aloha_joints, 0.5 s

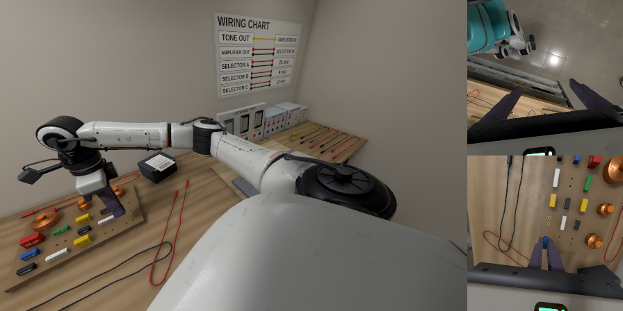R joints 82 30 -73 76 -100 101 -19, 551 -191 950, -1 0 -100, 89 -46 -1, 12. L joints 144 77 -101 125 125 -115 55, 271 330 1143, 0 0 -100, 0 100 0, 128. Torso joints 370. Base. Head -64 35. Camera 109 -79 1357, 36 -74 -57, -90 -44 0
[2.507, 1.349, -1.770, 2.190, 2.188, -2.014, 0.963, 1.00, 1.424, 0.524, -1.279, 1.318, -1.746, 1.758, -0.336, 0.09, 0.370, 0.000, 0.000, 0.000, -1.121, 0.607]

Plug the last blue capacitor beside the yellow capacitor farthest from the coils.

[2.507, 1.350, -1.770, 2.190, 2.187, -2.014, 0.962, 1.00, 1.386, 0.453, -1.307, 1.222, -1.790, 1.684, -0.363, 0.00, 0.370, 0.000, 0.000, 0.000, -1.119, 0.607]
